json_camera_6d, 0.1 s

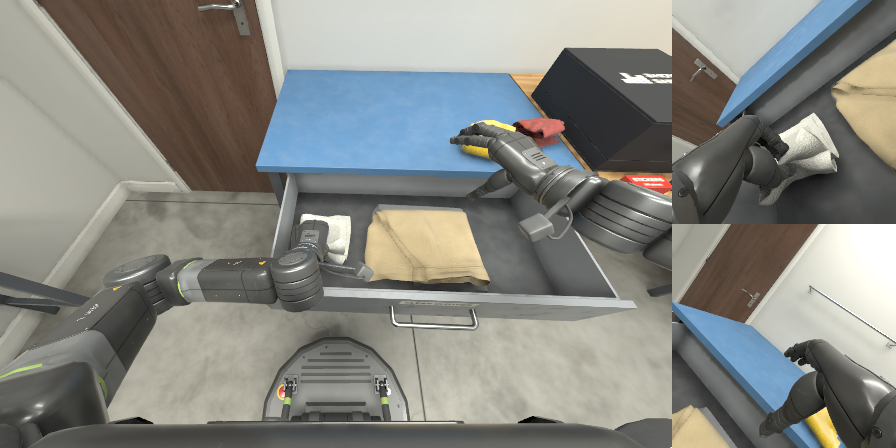R 258 -112 447, -24 -5 97, -31 -94 -12, 96, tips 15 -13 123, 21 105 124, 4 106 125, -13 106 122, -28 104 102. L -36 56 554, 1 36 93, -3 93 -36, 5, tips 16 -32 125, 20 -52 126, 4 -51 125, -12 -46 121, -27 -49 110. Base. Head 0 48. Camera 598, 0 -54 -84
{"right": {"position": [0.258, -0.112, 0.447], "rotation": [-0.921, 0.329, -0.210, -0.309, -0.943, -0.124], "gripper": 0.096, "thumb": [0.015, -0.013, 0.123], "index": [0.021, 0.105, 0.124], "middle": [0.004, 0.106, 0.125], "ring": [-0.013, 0.106, 0.122], "little": [-0.028, 0.104, 0.102]}, "left": {"position": [-0.036, 0.056, 0.554], "rotation": [0.999, 0.028, -0.020, -0.034, 0.932, -0.361], "gripper": 0.005, "thumb": [0.016, -0.032, 0.125], "index": [0.020, -0.052, 0.126], "middle": [0.004, -0.051, 0.125], "ring": [-0.012, -0.046, 0.121], "little": [-0.027, -0.049, 0.110]}, "base": [0.000, 0.000, 0.000], "head": [-0.002, 0.838]}

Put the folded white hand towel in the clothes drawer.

{"right": {"position": [0.258, -0.112, 0.447], "rotation": [-0.921, 0.329, -0.210, -0.309, -0.943, -0.123], "gripper": 0.096, "thumb": [0.015, -0.012, 0.122], "index": [0.021, 0.106, 0.124], "middle": [0.004, 0.106, 0.125], "ring": [-0.013, 0.106, 0.122], "little": [-0.028, 0.104, 0.103]}, "left": {"position": [-0.037, 0.075, 0.564], "rotation": [0.999, 0.026, -0.022, -0.033, 0.880, -0.473], "gripper": 0.000, "thumb": [0.017, -0.058, 0.116], "index": [0.020, -0.040, 0.121], "middle": [0.004, -0.045, 0.122], "ring": [-0.012, -0.045, 0.121], "little": [-0.027, -0.049, 0.110]}, "base": [0.000, 0.000, -0.001], "head": [-0.002, 0.838]}
